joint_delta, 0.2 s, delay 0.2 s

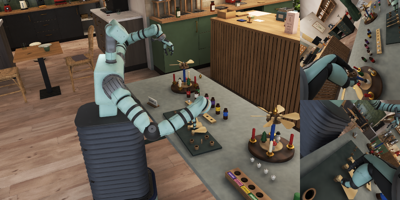R joints 39 47 -13 90 133 -123 -29, 468 -264 78, 0 0 -100, -21 98 0, 15, tips 13 20 104, 13 59 105, 5 36 63. L joints 16 97 15 112 126 -84 29, 438 376 301, -1 0 -100, -91 42 1, 10, tips 13 -23 104, 13 -56 105, 5 -36 63. Torso joints 229. Base. Camera 207 -1564 928, 3 89 -45, 99 -8 -10

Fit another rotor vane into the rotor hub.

R496495501496492502493498t500503499i500498499m500500500 L496499505503500498503499t500500500i500500500m500500500 B500500500
